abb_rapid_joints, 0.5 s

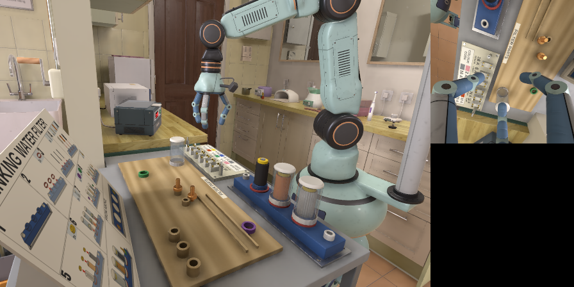R joints 29 1 104 5 67 -19, 353 -185 209, -1 1 -100, 98 -20 -1, 69, tips 0 -43 147, 37 21 147, -37 22 147. Torso joints 221. Base. Camera 719 475 382, -49 -82 -31, -87 50 6
MoveAbsJ [28.8,1.1,104.2,5.4,66.6,-18.8], vmax, fine, tool0;
g_MoveTo 69.3;
Set_thumb [0.0,-42.5,146.5];
Set_index [36.5,21.2,146.7];
Set_middle [-37.4,21.6,146.7];
Set_torso [220.9];
Set_base [0.0,0.0,0.0];

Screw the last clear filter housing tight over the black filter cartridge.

MoveAbsJ [37.5,15.6,88.5,6.2,68.3,-65.0], vmax, fine, tool0;
g_MoveTo 69.7;
Set_thumb [0.0,-42.8,146.5];
Set_index [36.7,21.2,146.8];
Set_middle [-37.7,21.8,146.8];
Set_base [0.1,0.0,0.0];
